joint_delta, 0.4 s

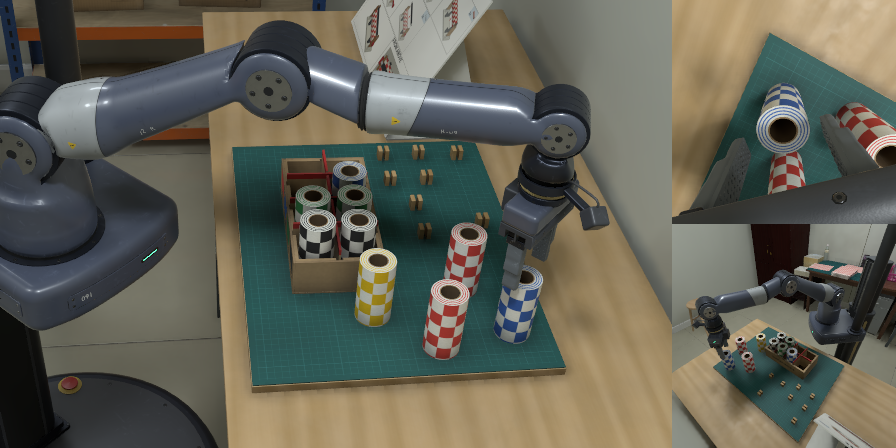R joints -26 71 16 0 93 27, 663 301 997, 0 0 -100, -1 -100 0, 66. Torso joints 528. Base. Camera 1031 -662 1861, -44 63 -63, 79 61 6

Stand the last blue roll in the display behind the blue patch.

R501512529500459499501 B500500500
